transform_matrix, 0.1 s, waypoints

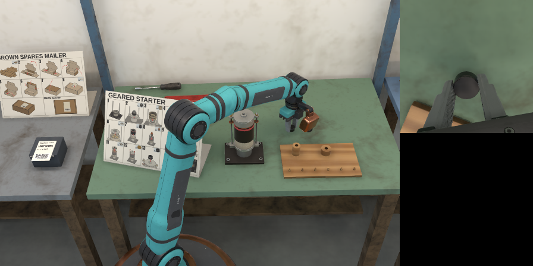R 319 -679 38, 0 0 -100, 33 -94 0, 30. Base. Camera -961 81 1391, 71 -20 -68, -33 -94 -7
matrix: 0.945 0.328 0.000 0.319 0.328 -0.945 -0.002 -0.679 -0.001 0.002 -1.000 0.038; gripper: 0.030
base: 0.000 0.000 0.000

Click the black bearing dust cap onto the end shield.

matrix: 0.945 0.328 0.003 0.316 0.328 -0.945 -0.004 -0.661 0.001 0.005 -1.000 0.121; gripper: 0.020
base: 0.001 0.001 0.000
